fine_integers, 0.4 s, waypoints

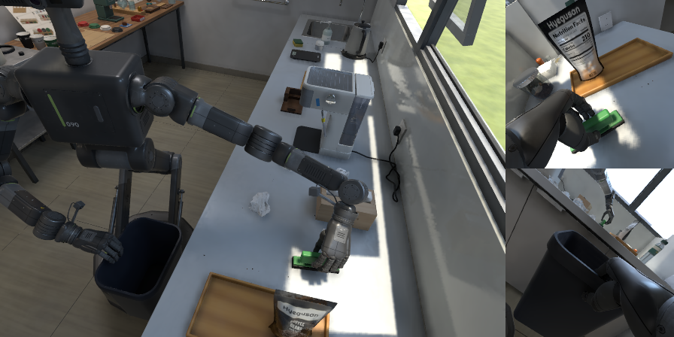R 266 59 681, 5 42 -91, 11 90 42, 0, tips 15 38 124, 19 54 125, 5 53 125, -13 54 120, -27 61 108. L 346 701 855, -4 -21 -98, -99 15 1, 29, tips 15 -23 124, 21 -67 126, 4 -66 125, -12 -65 121, -27 -65 109. Base. Camera 764 475 1583, -73 3 -68, -2 100 7
26615,5929,68145,1858,30363,6749,38,1492,3804,12408,1942,5399,12487,532,5285,12504,-1300,5369,11965,-2710,6143,10846,34597,70091,85461,19297,-22495,1971,2880,1498,-2259,12441,2058,-6650,12570,447,-6627,12520,-1249,-6491,12084,-2728,-6527,10906,0,0,0

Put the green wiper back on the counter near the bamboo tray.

26579,5980,68352,1848,30294,6944,0,1755,7005,10806,1958,3894,11822,471,4314,11968,-1260,5086,11853,-2694,6134,10843,32445,70283,94793,19305,-22488,1973,5015,1497,-1434,12473,2057,-7924,12569,448,-7905,12522,-1250,-7962,12180,-2757,-8108,10948,-11,-11,-1
